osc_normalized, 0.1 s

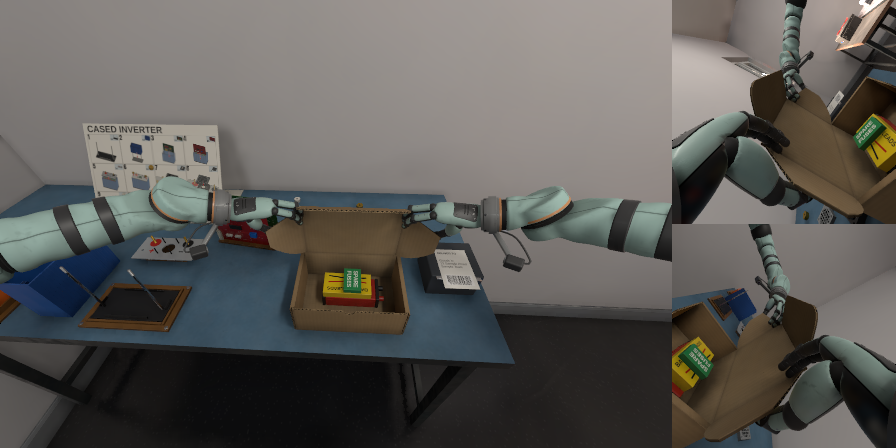R 541 -139 202, 34 47 -82, 8 85 52, 50, tips 12 8 104, 18 70 105, 4 71 106. L 541 132 202, 34 -46 -82, -9 85 -52, 50, tips 11 -8 104, 18 -70 105, 4 -71 105. Base. Camera 151 5 569, 74 4 -67, 5 -100 -1

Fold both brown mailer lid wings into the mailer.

[-0.018, 0.008, -0.005, 0.053, -0.030, -0.102, -0.23, 0.000, 0.000, 0.000, 0.000, 0.000, 0.000, 0.000, 0.000, 0.000, -0.017, -0.007, 0.000, -0.051, -0.024, 0.110, -0.25, 0.000, 0.000, 0.000, 0.000, 0.000, 0.000, 0.000, 0.000, 0.000, 0.000, 0.000, 0.000]
